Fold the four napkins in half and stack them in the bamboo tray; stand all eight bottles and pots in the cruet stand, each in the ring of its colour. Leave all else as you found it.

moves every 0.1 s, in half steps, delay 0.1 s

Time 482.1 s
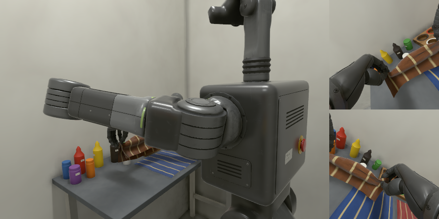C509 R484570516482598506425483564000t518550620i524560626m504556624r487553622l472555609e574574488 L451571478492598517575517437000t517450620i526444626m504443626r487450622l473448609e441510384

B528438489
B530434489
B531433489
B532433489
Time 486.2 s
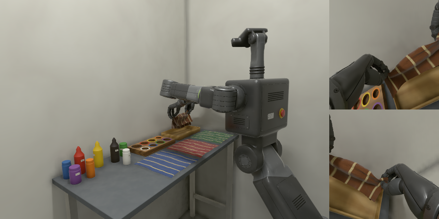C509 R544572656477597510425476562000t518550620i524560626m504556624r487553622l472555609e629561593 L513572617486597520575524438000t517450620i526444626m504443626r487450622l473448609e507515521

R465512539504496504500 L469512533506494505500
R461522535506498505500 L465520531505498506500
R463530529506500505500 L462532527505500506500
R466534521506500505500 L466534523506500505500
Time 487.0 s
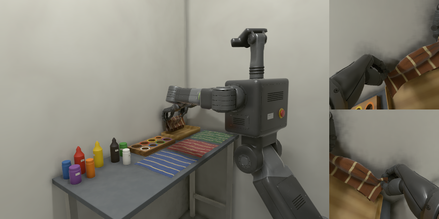C509 R533580668472595513425469558000t518550620i524559626m504555624r487553622l472555609e617554592 L502580628480595524575530441000t517450620i526444626m504443626r487450622l473448609e513524526

hold
hold
Ri497480492m501494497r500499500
hold
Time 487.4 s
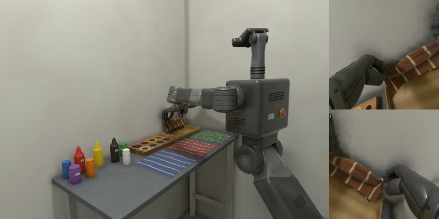C509 R532580668470594514425468558000t517550620i522560626m503555624r487553622l472554609e617555592 L501580628480595525575531442000t517450620i526444626m505443626r487450622l473448609e513524526

hold
hold
Rm501494497
R496504500 L496502498
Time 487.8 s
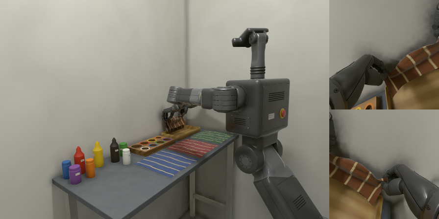C509 R532580668470594515426468558000t516550620i520560626m504555624r487552622l472554609e617555592 L501580628480595525575531442000t517450620i526444626m504443626r487450622l473448609e513524526

R496510500 L496510498
R496518498t503521489 L496518498
R498528498498498498500i500479491l500499500 L498524498500500500500
R503530494m501493496 L502524496
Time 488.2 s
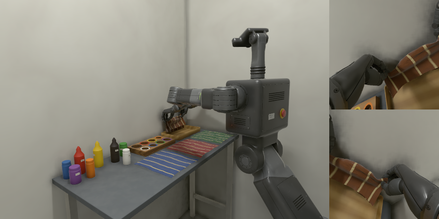C509 R532582668470594515426467558000t516550620i520560626m504555625r487552622l472554609e617556591 L501583628480595525575531442000t517450620i526444626m504443626r487450622l473448609e513526526

R511528489500498500500r500499500 L511524489502500502500
R520524482 L520522482504500504500
R526518476502500502500m500492496 L526518476
R528516472 L528516474
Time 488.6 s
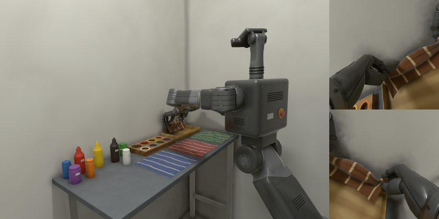C509 R534588666470594515425467558000t518550620i525560626m505555625r487551622l472553609e622562590 L503588626478594526574533442000t517450620i526444626m504443626r487450622l473448609e512528525

R528518474502500502500 L526516476502500502500
R524518478502500502500 L524518478502500502500
R522518480502500502500 L522520480502500502500e502504502
R522518480502500502500 L522520480502500502500
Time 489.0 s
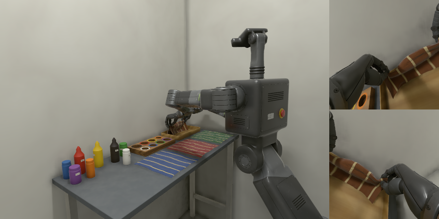C509 R539592662468593516426465557000t518550620i525560626m504555625r487551622l472553609e628570587 L508591623476593527574535443000t517450620i526444626m504443626r487450622l473448609e511529524

R522518480502500502500 L522518480
R524518480502500502500 L524518478502500502500
R522518480502500504500 L522518478502500502500
R522518480502500504500 L520518480502500504500
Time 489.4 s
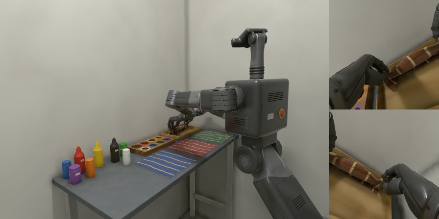C509 R544596658466592517427463557000t518550620i525560626m504555625r487551622l472553609e634575585 L513596619475593528573537443000t517450620i526444626m504443626r487450622l473448609e511530524

R522520480502500502500 L520520482502500504500
R520520482502500502500 L522520482
R517518483502500502500 L520520482502500502500
R515514485502500502500 L515516485504500502500
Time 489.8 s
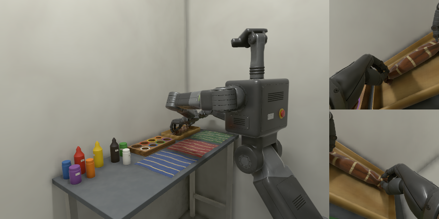C509 R547600656465592518428461557000t518550620i525560626m504555625r487551622l472553609e639580582 L517600616473592529573539443000t517450620i526444626m504443626r487450622l473448609e512533524

R511510487 L511512489
R509508491 L509508491
hold
hold
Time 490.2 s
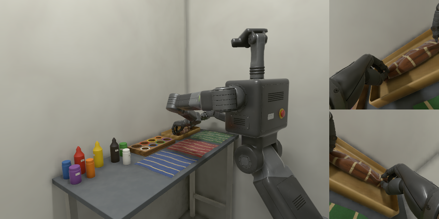C509 R550602654464591519428460556000t518550620i525560626m504555625r487551622l472553609e642582580 L519602614472591530572541444000t517450620i526444626m504443626r487450622l473448609e512535524

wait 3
R498496496 L498496496
hold
L496498496
R498498498502500500500 L498498498
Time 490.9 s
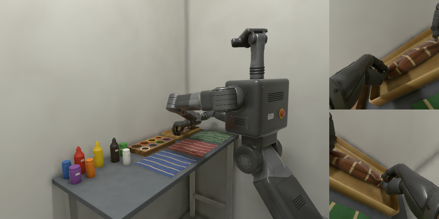C509 R550602654464591519428460556000t518550620i525560626m504555625r487551622l472553609e642582580 L519602614472591530572541444000t517450620i526444626m504443626r487450622l473448609e512534524

hold
hold
hold
R503496494t501520489i495480492 L503496494t502480489m500511495
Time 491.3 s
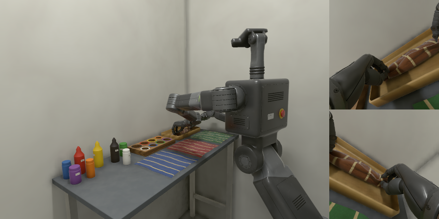C509 R549602654464591519428459556000t518550620i525560626m504555625r487551622l472553609e641582580 L519602614472591530572541444000t517450620i526444626m504443626r487450622l473448609e512535524

R505496492t499510495i496485495m500496498r500503500l500502500 Lt501490495i495513494m500508496r500497500l500498500
R505494494498500498500t498492502i497496498m500503500r500507500l499508500 L503494494498500498500t499508502i496502498m500500499r500493500l500493500
R502492498495500494500t498486504i499498499r500507500l501506500 L500492496497500494500t499513504i497499499r500492500l500494500
R498490500495500492500t499478504i498504499m500509500r500507499l501509500 L498492498495500492500t499521504i497493499m501494499r500490500l500492500e498486500
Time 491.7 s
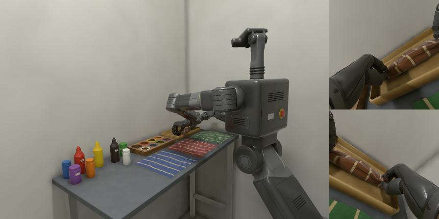C509 R550602653465592518427461557000t515544622i521558625m504557625r487557622l472559609e642581581 L519602614474592529573539444000t515456622i522444625m504442625r487445622l473443609e512534524

R498490498495500492500t499486503i499502500m500503500r500503500l501503500 L498492498495500492500t500514503i498496500m500498500r500496500
R498492498496500496500t500490501i500506500m500506500r500507500l500507500 Lt500510501i499492501m500493500r500493500l500491500
Rt500491500i500509500m500509500r500510500l500509500 L500496498498500498500t500510500i500490500m500491500r500491500l500489500
Rt500492499i500510500m500510500r500509500l500509500 Lt500509500i500490500m500490500r500491500l500488500
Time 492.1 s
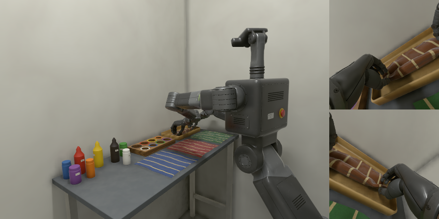C509 R550601654469594515426466558027t515526625i521567625m504568625r487567621l473569609e640579582 L519601614477594527574534443027t515474625i521433625m504433625r487433622l473431609e511532524

Ri500507500r500508500l500507500 Lt500506500r500492500
Rt500497500
hold
hold
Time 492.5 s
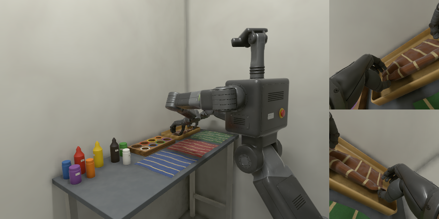C509 R550601654469594516426466558036t515521624i521572625m504572625r487573622l473574610e640579582 L519601614477594527574534442035t515478625i521428625m504428625r487427622l472425609e511532524

Rt500499500i500501500m500501500r500501500l500502500 L498496496t500501500i500498500m500498500r500499500l500499500
R502488496498500498500 L499488494
R504478496t500498500i500502500m500502500r500502500l500503500 L499478492498500498500t500502500m500498500r500498500l500498500
R508464499498500496500t500497500i500503500m500503500r500503500 L501466490496500496500t500503500i500498500m500498500r500497500l500497500
R510458497496500496500l500502500 L503458486495500494500l500498500
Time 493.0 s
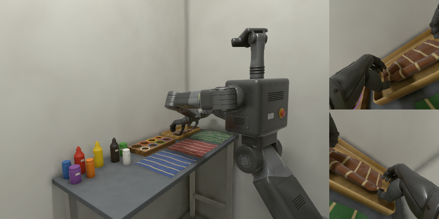C509 R551598653470594514425467558040t515519624i521574625m504574625r487575622l472577610e641578583 L519598613479594526575533442039t514480625i521426625m504426625r487425622l472423609e510530523

R513450493497500494500t500496500i500504500m500504500r500504500l500503500 L507452485t501504500i500496500m500496500r500496500l500496500
R515452489495500494500t501498500i500502500m500502500r500502500 L511452485497500494500t501502500i500498500m500498500r500498500l500498500
R517452487495500494500t501496500i500504500m500504500r500504500l500505500 L515454483495500494500t500505500i500495500m500495500r500496500l500495500e492466495
R519456486495500494500t500498500i500502500m500502500r500502500l500502500 L518454481495500494500t500502500i500498500m500498500r500498500l500499500
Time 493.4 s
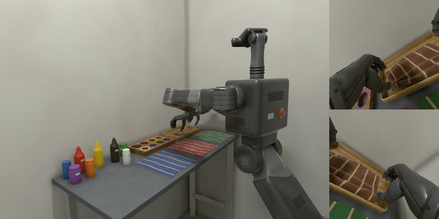C509 R554589652474596511424472559047t515516624i521578625m504578625r487578622l472581610e642575586 L521589610482596523576528441046t515484625i521423625m504422625r487422622l472420609e507524522

R520456482497500494500t500495500i500505500m500505500r500505500l500505500 L520456480494500495500t500506500i500495500m500495500r500495500l500495500
R522458480497500494500t500498500i500502500m500502500r500502500l500501500 L522460480497500494500t500502500i500498500m500499500r500498500l500499500
R522462478496500496500t500495500i500505500m500505500r500505500l500504500 L522462482497500494500t500505500i500495500m500495500r500495500l501497500
R520466480496500496500t500498500i500502500m500502500r500502500l500501500 L520468482496500496500t500502500i500498500m500498500r500498500l500499500
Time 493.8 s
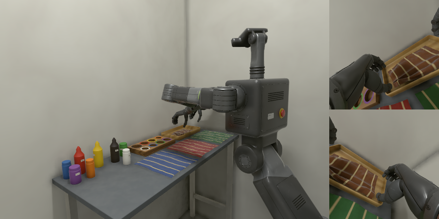C509 R559581648478597509423477560057t515511624i521583625m504583625r487583622l472586610e644573588 L526581607486597520577523440057t515489625i521417625m504417625r487417622l473415609e506519520

R516474481496500496500t500496500i500504500m500504500r500504500l500504500 L517476485496500498500t500504500i500496500m500496500r500496500l500496500
R511480487 L515482487498500498500
R505490490
hold
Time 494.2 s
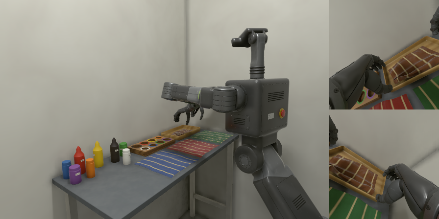C509 R561578647479598508423479560062t515509624i521585625m504586625r487586622l472589609e646572588 L529578605487597519577521440062t515491625i521415625m504415625r487414622l472412609e506517520

hold
hold
R498498478498498498500t500499500l500501499 L498498478498500498500t500501500m500499500l500499500
R494498455t500498500i500502500m500502500r500502500 L494498455t500502500i500498500m500498500r500498500l500498500e476488478
R488498427498500496500t500498500 L490498427498500496500
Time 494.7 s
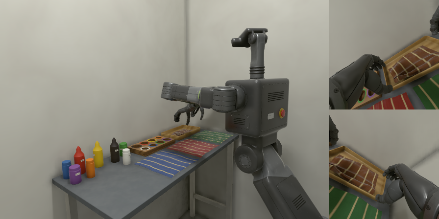C509 R561578643480598507422480560063t515508624i521586625m504586625r487587622l473587610e646573588 L529578602488598518577520440063t515492625i521414625m504414625r487413622l472411609e504517518

R486500410498500496500t500497500i500502500m500502500r500502500l500504499 L488500409496500496500t500503500i500497500m500498500r500497500l500498499
R487502400496500496500i500502500 L489504401494500495500m500498500
R488506403497500494500t500497500i500502500m500502500r500502500l500505498 L488506403494500495500t500503500i500498500m500497500r500498500l500496499
R490508403495500494500i500502500l500503499 L490510405494500495500m500498500e460494448
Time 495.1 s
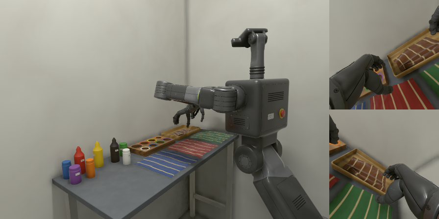C509 R558579626483598505422483560069t515505624i521589625m504588625r487589622l473590609e646578584 L527579584491598516578517439069t515495625i521411625m504411625r487411622l473412609e495516508

R492510405497500494500t500498500i500502500m500503500r500503500l500503499 L492512405494500495500t500502500i500498500m500498500r500498500l500495498
R492512407496500496500i500502500 L494512407494500495500
R494514407497500494500t500497500i500503500m500503500r501503500l499503499 L494514409494500495500t500502500i500497500m500498500r500497500l499496499
R496516409495500494500t500498500i500502500 L493516413495500494500t500502500i500498500m500498500l499496499
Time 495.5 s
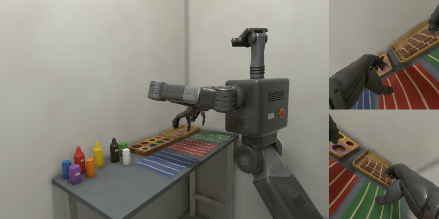C509 R557582605487599503422488561075t515502624i521592625m504592625r488592622l472593608e645583579 L525582564495599512578512439074t515498625i521408625m504409625r487408622l473408608e488516498

R498520411495500494500t500497500i500502500m500502500r500502500l500502499 L495520415495500494500t500503500i500497500m500497500r500497500l499496498e474508450
R499530414495500494500 L497530417495500494500e474512450
R499538418495500494500t500498500i500502500m500502500r500502500l500502499 L499538424495500494500t500502500i500498500m500498500l500497499e478518454
R500542426495500494500 L498544432493500493500e483522460
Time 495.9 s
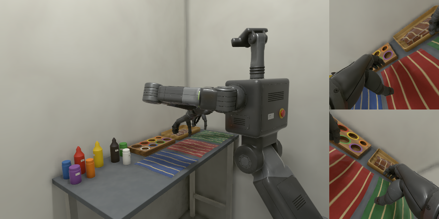C509 R557589589491600499421494561079t515500624i521594626m504594625r488594622l473593608e644588573 L525589549499600509579506439079t515500625i521406625m504406625r487406622l473406608e483518488

R502542436495500494500t500499500i500502500r500502500 L499542440494500495500t500501500i500499500m500499500r500499500
R504534452497500494500i500501500 L500534454496500498500m500499500
R503526466 L501526468496500498500
R504514482 L501514484
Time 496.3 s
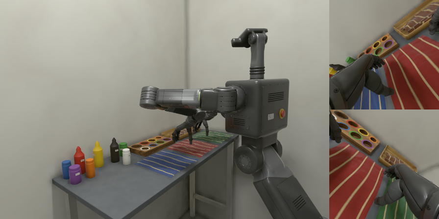C509 R557595581494600497421497562081t515499624i521595626m504594625r487596622l473593608e644592568 L524595541501600506579503439081t515501625i521405625m504405625r487405622l472404607e480523482

hold
R502498500
hold
hold
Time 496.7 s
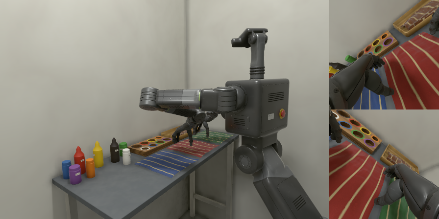C509 R557596580495600497421497562081t515499624i521595626m504594625r487596622l473593608e645592568 L525596540502600506579502438081t515501625i521405625m504405625r487405622l472404607e480523482

hold
hold
R502500500 L502498502
hold
hold
R502498500
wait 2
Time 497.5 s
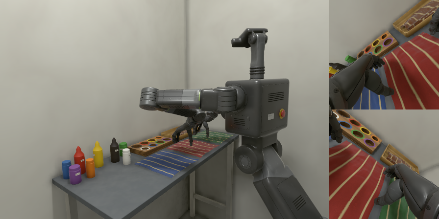C509 R558596580495600497421497562081t515499624i521595626m504594625r487596622l473593608e645592568 L525596540501600506579502438081t515501625i521405625m504405625r487405622l472404607e480523482

B504500503
B514502510
B525503518
L495502506 B529504521
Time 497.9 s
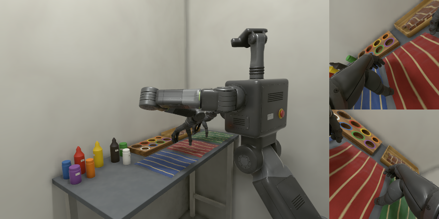C509 R553595581494600498420497559081t515499624i521595626m504594625r487596622l473593608e639592573 L521595541501600506580503441081t515501625i521405625m504405625r487405622l472404607e477523483

B521503515
hold
hold
hold
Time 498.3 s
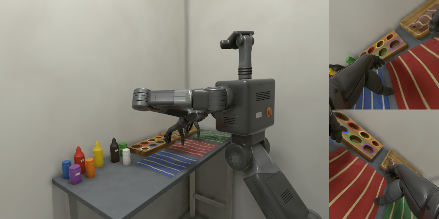C509 R544596585495600497418498557081t515499624i521595626m504594625r487596622l473593608e633592577 L514596544502600506582502443081t515501625i521405625m504405625r487405622l472404607e473523484

hold
hold
hold
hold
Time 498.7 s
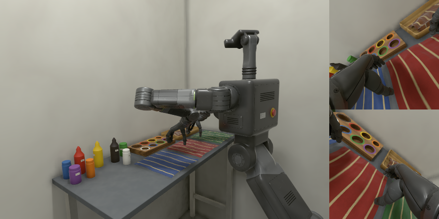C509 R545596585495600497418497557081t515499624i521595626m504594625r487596622l473593608e633592577 L515596543501600506582502443081t515501625i521405625m504405625r487405622l472404607e474523483

hold
hold
R509490513t500501500r500499500 L507490513t500499500i500501500m500501500r500501500l500501500
R513482531500502502500t500502500i500498500m500499500r500498500l500501500 L511482533502502500500t501496500i500503500r500502500l500502501
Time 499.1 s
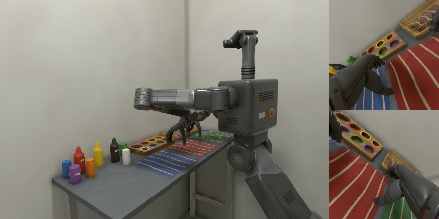C509 R546595585495600497418497557081t515499624i521595626m504594625r487596622l473593608e633592577 L515595544501600506582502443081t515501625i521405625m504405625r487405622l472405607e474523484

R517474558t500504500 L515472560502502502500t500499500i500502500m500502500
R520470572502502504500t500502500m500498500r500498500l499500500 L518468574504502502500t500497500i500503500r500503500l500501500
R519468580502502504500t500503500i500498500r500498500 L517468584504502502500t501486501i500508501m500505500e523480560
R519470580502502504500t500509500i500495500m501497500r500497500l500498501 L517472584504504502500t500497500i500504500r500504500l500502501e523480556
